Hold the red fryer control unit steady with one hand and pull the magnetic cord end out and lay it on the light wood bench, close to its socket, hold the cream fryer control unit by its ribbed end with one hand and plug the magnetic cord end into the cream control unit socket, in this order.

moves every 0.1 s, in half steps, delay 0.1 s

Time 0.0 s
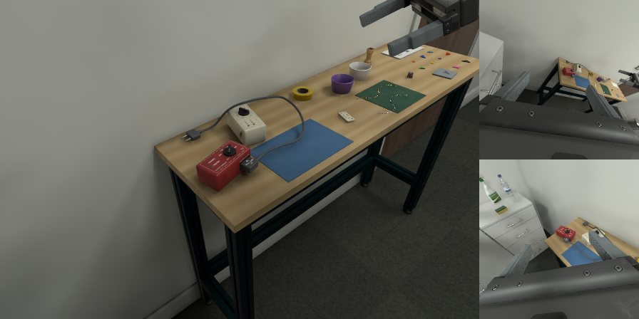C539 R553548387410542496492494599110e657559367 L485539257467535588584468544110e486524138

hold
R495504504501498497500 L498504507
R485510512504496494496 L494510517498500501492
R466524523506492487500 L487522539497500503500
R445538535510488481500 L480536561493500505486
R426548536513484476500 L479548576492502507500
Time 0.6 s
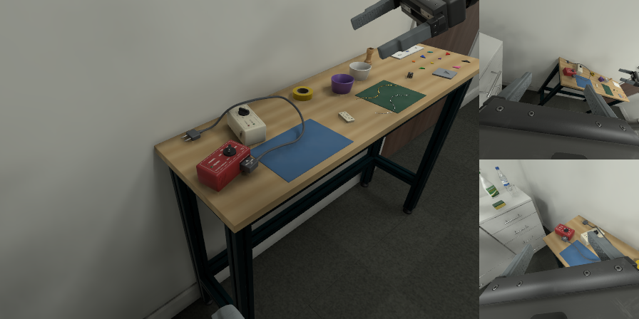C539 R547552391413549493486490599106e652554374 L483542263467536587585471544096e482527146

R414554527513482476495 L482554583492502507494
R411556507513482476500e418460573 L493560584494500507500
R412556488513484478500e414464566 L502562580494500507494
R414554474513484478500e408462562 L515564575494502507500
R414556470511482479495 L526564569494502507493
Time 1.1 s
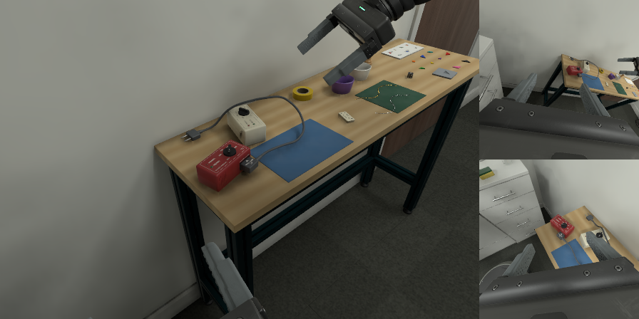C539 R527564393425565487471485594101e637545389 L481556282466540585587478545084e477536164

R413560472511480477500 L533568567492500507500
R411562479509478478500 L535568566492500507494
R410562487509478478500 L529568572492502507500e509546582
R410564493509478478495 L520570578491502505493
R412562494509478478500 L510568579491502505500
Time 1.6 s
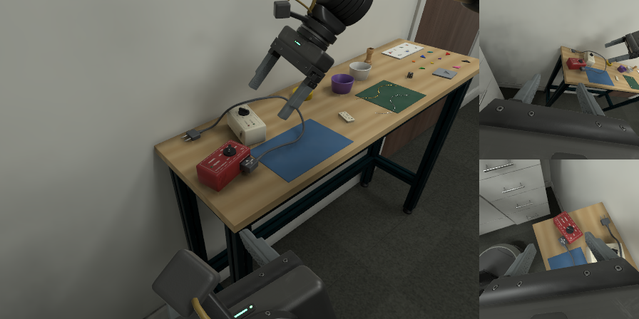C539 R503581388444580480449486585091e603533403 L488574302465544583588487545064e478550189

R417564494509476478497 L506568581492502507492
R423564494508474476500 L501564583492502507500
R430566494506474476497 L496562582492502507493
R442564492506474476500 L492558577492502507500
R458560490505474479500e391492476 L489550568492502507500
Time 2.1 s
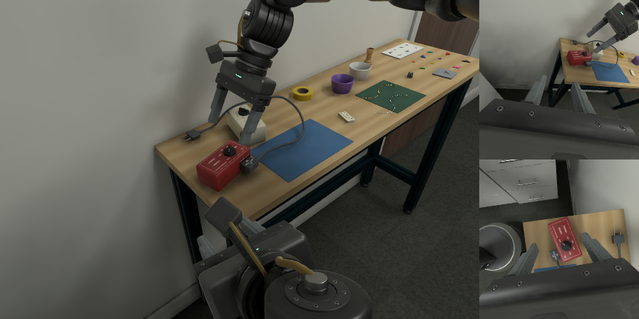C539 R485597387466591475430494571085e569530403 L489590322463548580590495544049e484560207

R472546489504478482500 L491536550494502507500
R485530493502486489500 L492522531495502504500
R492516495502492493500 L495510515
R497506499 L498502505
R500502500 L501500502
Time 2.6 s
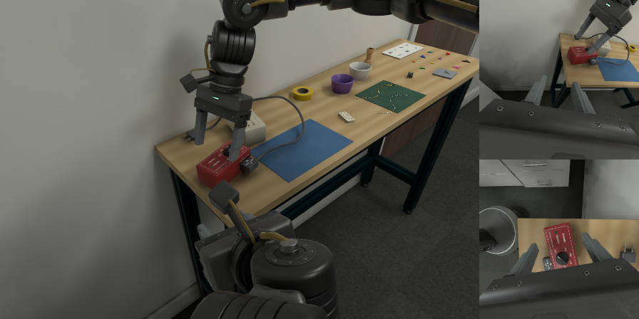C539 R481605385479594473422500562085e556529400 L487596330463550578590500543049e486560214

hold
hold
R499500498500500500497
R496510495
R495522491500500500497
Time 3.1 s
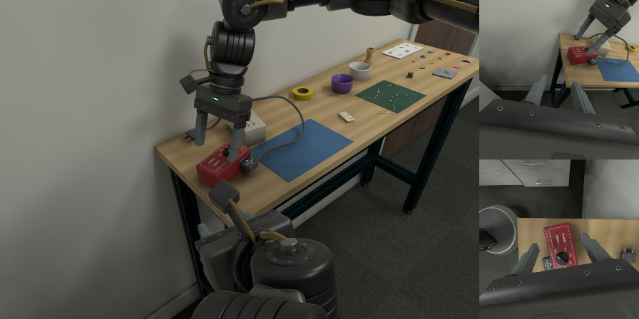C539 R481605385479594473422500562082e556529400 L487596330463550578590500543049e486560214

R491540488
R490550485
R490552485
R491542486
R494528489
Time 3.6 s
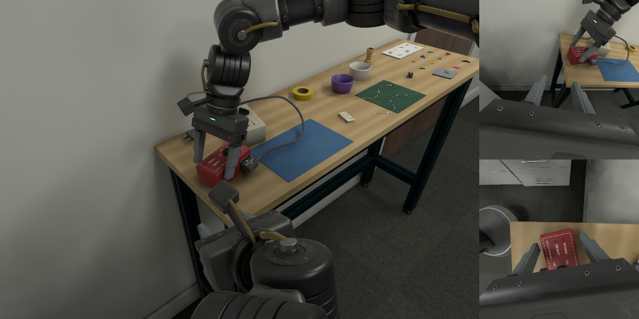C539 R479616382479594473422500562079e553533398 L487596330463550578590500543049e486560214

R495518493502498499500
hold
R500502500500500500500
hold
R502500499500500500473
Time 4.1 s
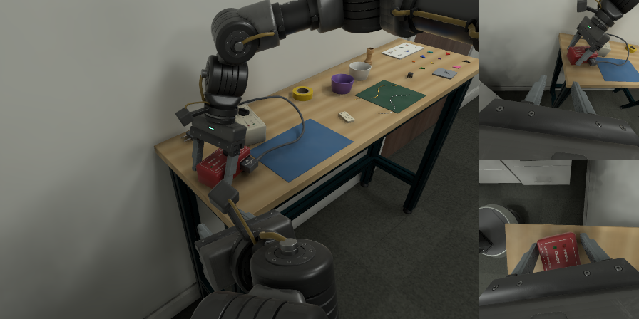C539 R478619381479594473421500562079e551535398 L487596330463550578590500543049e486560214

hold
hold
hold
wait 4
R500494500
R499486498
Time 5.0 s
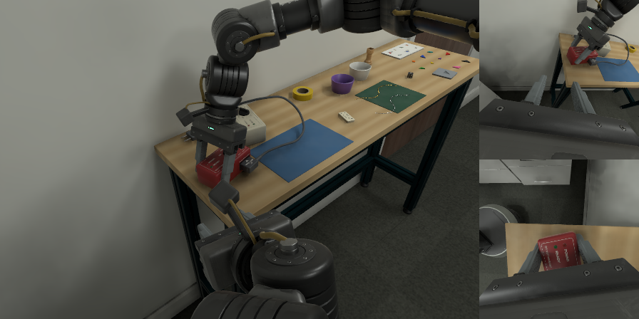C539 R478619381479594473421500562062e551535398 L487596330463550578590500543049e486560214

R499472496500502500500
R497460492
R490448480502506499500
R483442466502512499500
R474440448500516500500
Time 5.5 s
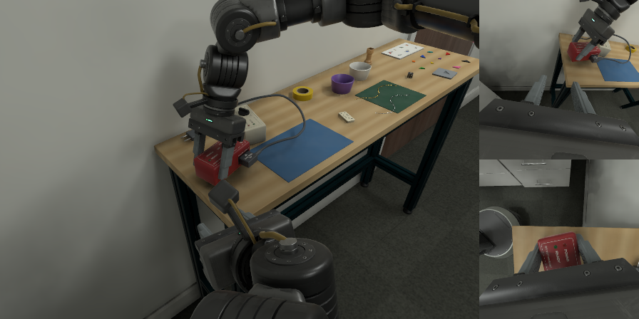C539 R477612379478594473423500563062e552532398 L487596330463550578590500543049e486560214

R469442435500520500500
R463448424500524500500
R461458416502528499500
R460472415502528499500e447484473
R459488413500528500500e444488470
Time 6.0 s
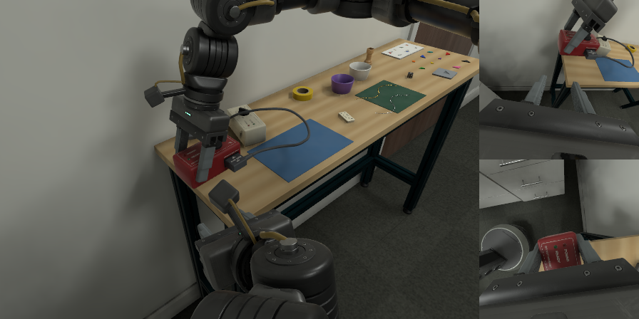C539 R469600364474594478436500577062e545528395 L487596330463550578590500543049e486560214

R461504416499528498500
R465516423499526498500
R475518443500520500500
R486514462500512500500
R494508483502506499500
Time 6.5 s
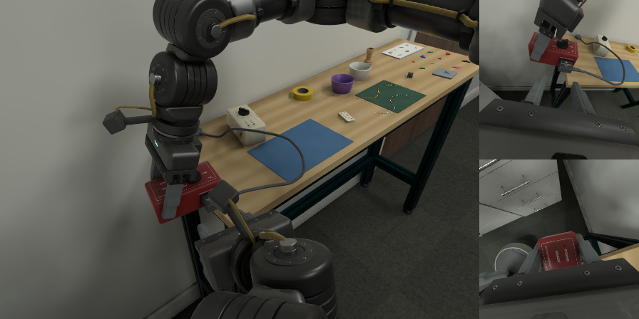C539 R460601345470594484454500589062e532528387 L487596330463550578590500543049e486560214

R497500492
hold
R501498497499502498500
hold
hold
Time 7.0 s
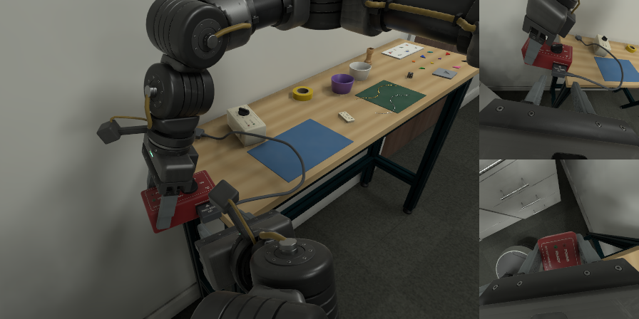C539 R459603342469594485457500590062e530529386 L487596330463550578590500543049e486560214

hold
hold
hold
R502496499
hold
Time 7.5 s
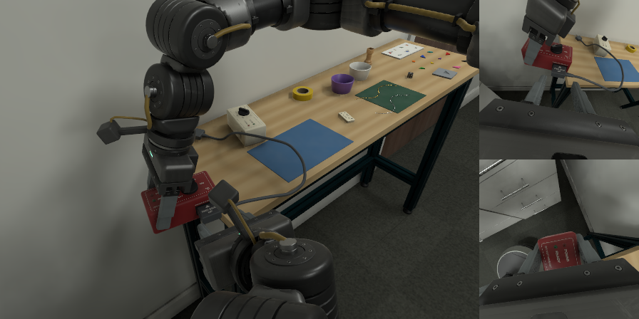C539 R459603342469594485457500590062e530529386 L487596330463550578590500543049e486560214

hold
hold
hold
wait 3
L496504506
L491508516
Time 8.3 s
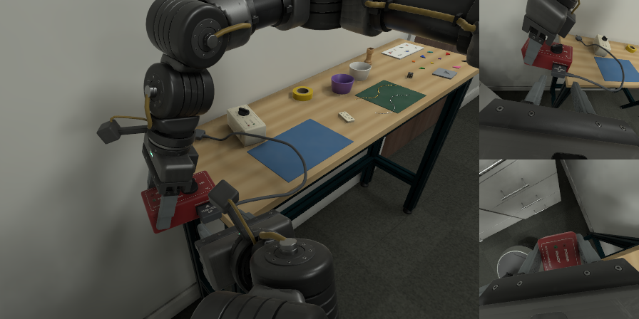C539 R459602342469594485457500590062e530529386 L487596330463550578590500543049e486560214

L486514525498502501500
L485516529
L484516527
L489514523
L493510515
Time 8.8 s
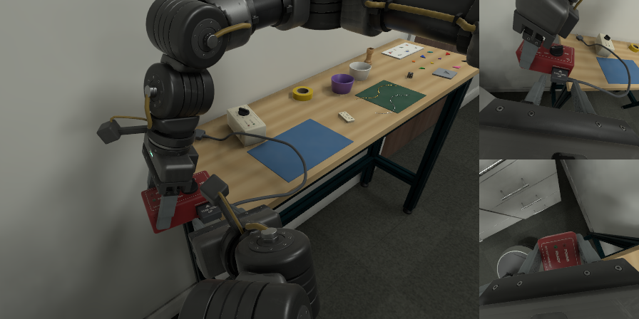C539 R459603342469594485457500590062e530529386 L484599336463551578591500542049e488560218

L497506510
L498502505
hold
hold
L501500497500500500471
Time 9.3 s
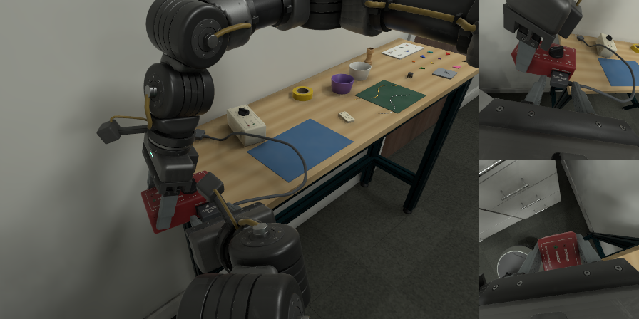C539 R459603342469594485457500590062e530529386 L482601338463551578591500542049e490561221

hold
hold
hold
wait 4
L501498497
L504498492
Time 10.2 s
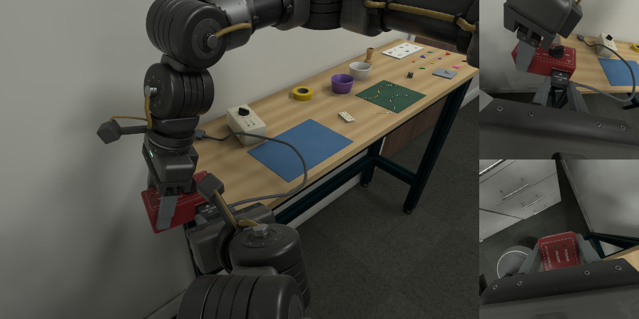C539 R459603342469594485457500590062e530529386 L482601338463551578591500542033e490561221

L507498485
L511498477
L513498476
L510500481
L507500489
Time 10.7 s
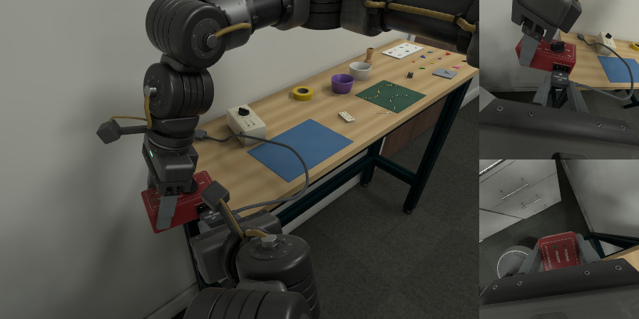C539 R459602342470594485457500590062e530529386 L484601334463551578591500542033e488561218

hold
hold
hold
hold
R500498504500498500500
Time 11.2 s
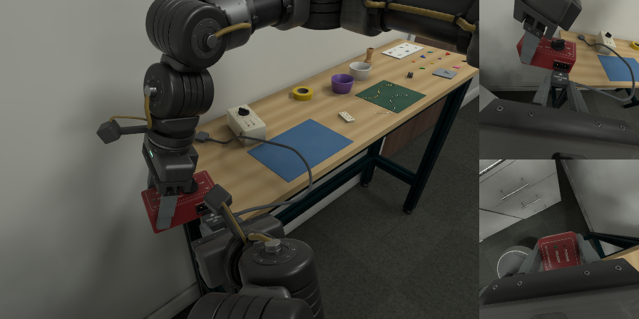C539 R459602342470594485457500590062e530529386 L485601333463551578591500542033e488561217

R501498515
R505500532500492500500
R514502550500486500500
R529506566500480500500
R539512577500474500500
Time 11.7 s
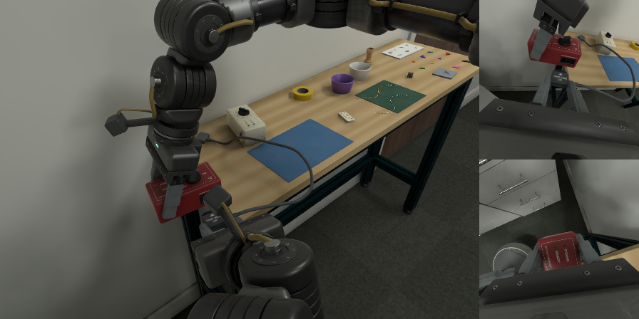C539 R461603351471594482449500586062e536530390 L485601333463551578591500542033e488561217

R547518581502470499500
R548524583502470499500
R548530583499470498500
R548534583499472498500
R542536574500474500500
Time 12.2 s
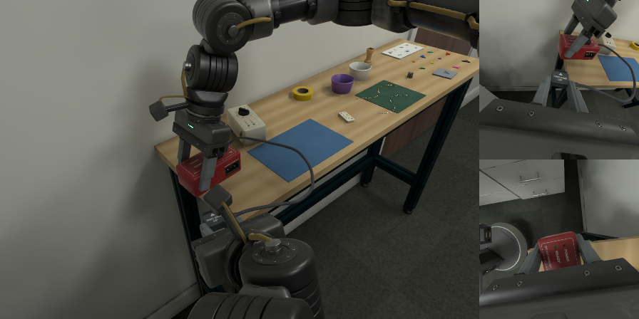C539 R471609369476594476431501572062e546531396 L485601333463551578591500542033e488561217

R536538561502478499500
R523534540502486499500
R514526520502492499500
R505516507
R503512501500498500516
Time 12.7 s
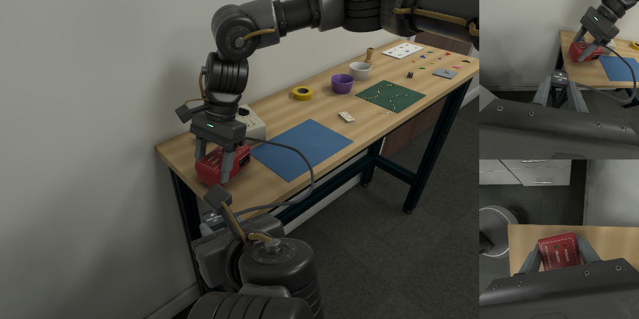C539 R478618381479594473421500562062e551534398 L485601333463551578591500542033e488561217

R500506500500500500500
hold
hold
hold
hold
R503490501
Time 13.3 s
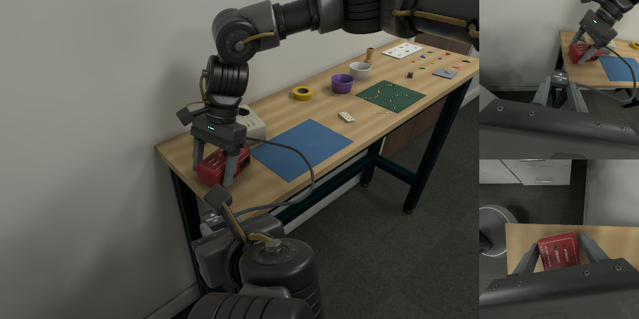C539 R478619381479594473421500562078e551535398 L485601333463551578591500542033e488561217

R506478504
R508456505502502499500
R512438504501506497494
R515420488502512495500e518460508
R515412471504518492489
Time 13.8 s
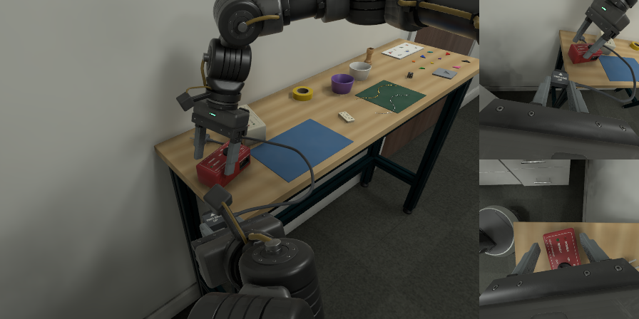C539 R480610382479594474423501564073e554532399 L485601333463551578591500542033e488561217

R515414448505520492500
R513420431505520492496e491452493
R512432417505518492500e483444489
R511440409505518492495e474432482
R513452402505518492500e465434475 L499500498
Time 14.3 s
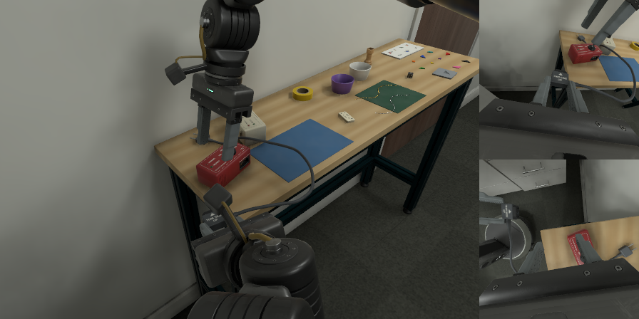C539 R483590367481597482434502576058e554521398 L485601333463551578591500542033e488562217

R511462398506520493495e456438467
R507482399506522493500e448448464
R505502404506524493495e437458455
R502526420504522492500e437476457
R499540441504520494500
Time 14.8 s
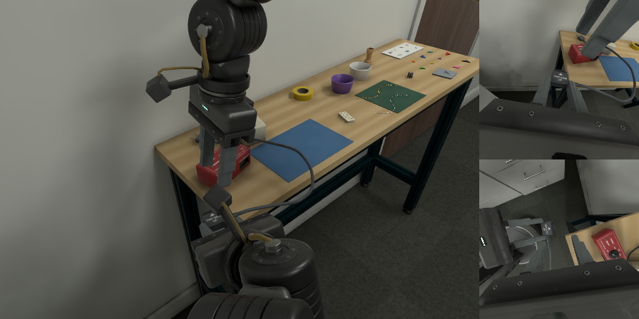C539 R485585343484598490450500586048e542507390 L485601333463551578591500542033e488562216

R499540464502514495500
R500528483501508497500
R500514496500504500500
R500506500
hold
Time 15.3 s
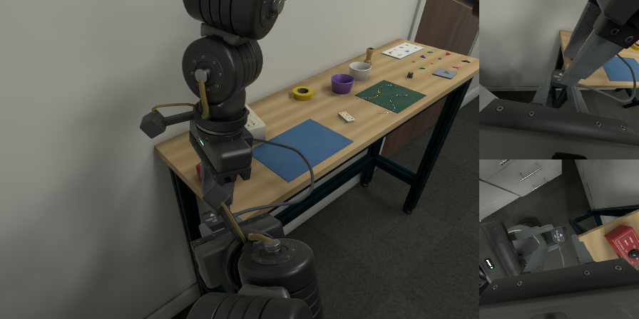C539 R484593337486599493458500591048e533507384 L485601333463551578591500542033e488562216

hold
hold
R499508498
R497518499
R496530500
R493534498
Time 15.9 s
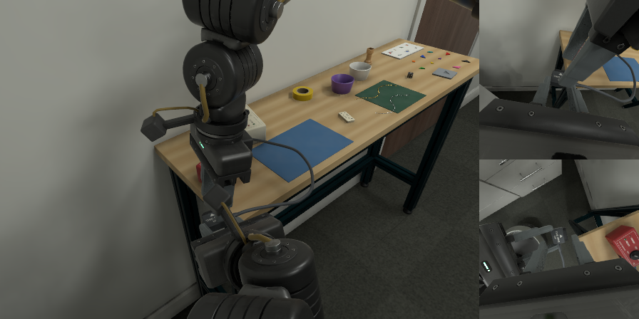C539 R484594336486599493458500591048e533508384 L485601333463551578591500542033e488562216

R493534498498500501500
R495528498
R497520499
R499514498
hold
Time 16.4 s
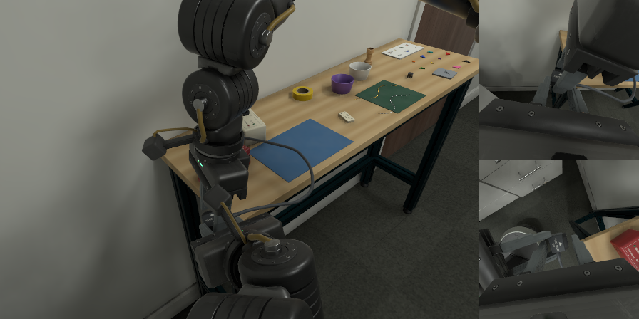C539 R483602336486599493458501591048e531513384 L485601333463551578591500542033e488562216

hold
hold
R500500500500500500472
hold
hold
hold
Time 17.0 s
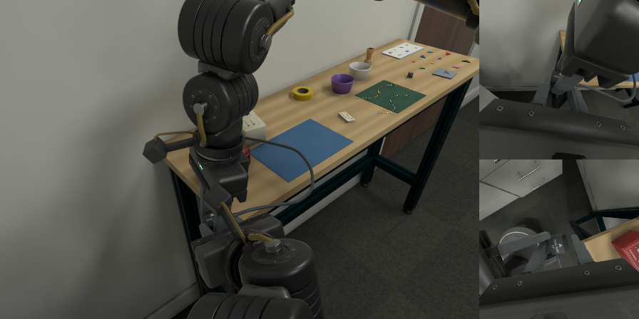C539 R483603336486599492458501591041e530514384 L485601333463551578591500542033e488562216

hold
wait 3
L501500497500500500517
hold
hold
hold
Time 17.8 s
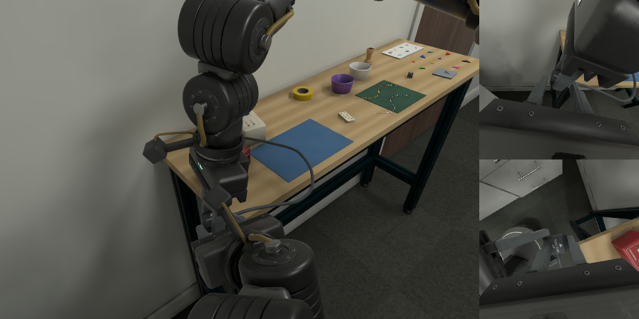C539 R483603336486599492458501591033e530514384 L485601333463551578591500542050e488562216

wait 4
R499498503
R496498508
R496500518500498500500
R497506533500496500500
R508512550500490500500
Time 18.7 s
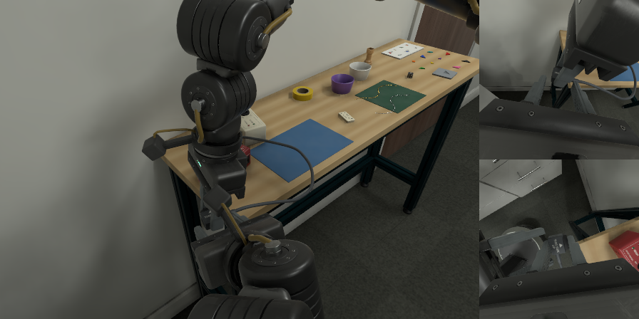C539 R482603339486599492457501590033e531514385 L485601333463551578591500542050e488562216

R522520564500484500500
R536526574502478499500e557518539
R544530578502476499500e563516538
R546530577500474500500
R546530579500474500500 L500498500
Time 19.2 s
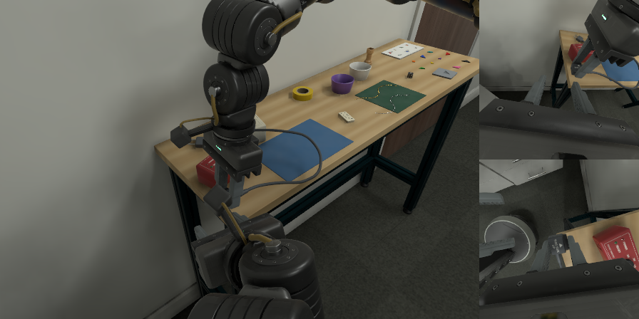C539 R490610357488599490441501581033e547519395 L485601333463551578591500542050e488562216

R547530581500474500500
R547532581502474499500
R546532579502474499500
R543530576503474501500
R539528565501478502500
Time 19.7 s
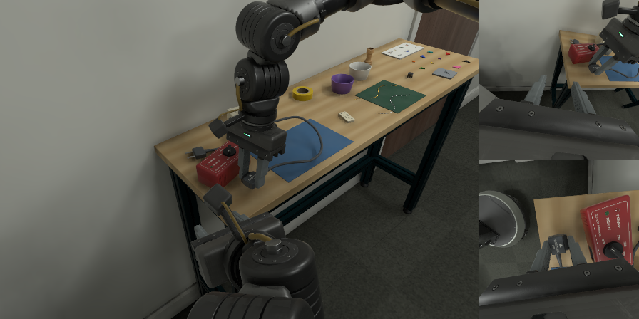C539 R500617375490599488426500567033e560524400 L485601333463551578591500542050e488562216

R528526547500484500500
R517522528502490499500
R506518511502496499500
R503514501
R500508500
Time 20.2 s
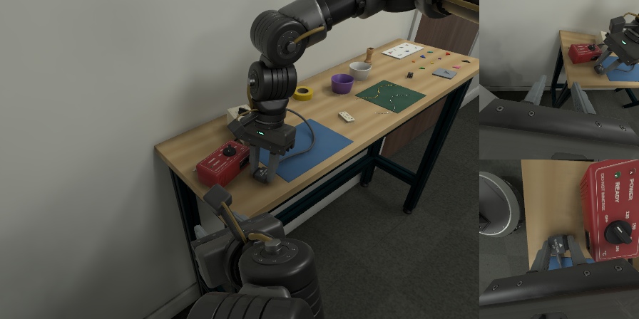C539 R506623384491599488419500559033e567528402 L485601333463551578591500542050e488562216

R500504500500500500514
hold
hold
hold
hold
